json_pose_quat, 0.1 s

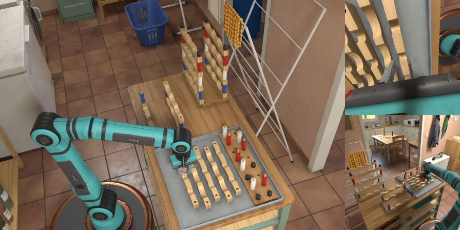R 507 0 914, 0 0 -100, -95 -32 0, 39. Base. Camera 610 -987 2300, -9 70 -71, 100 4 -8
{"arm": {"position": [0.507, 0.000, 0.914], "rotation": [0.001, 0.814, -0.581, 0.000], "gripper": 0.039}, "base": [0.000, 0.000, 0.000]}

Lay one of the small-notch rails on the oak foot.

{"arm": {"position": [0.507, 0.000, 0.903]}}
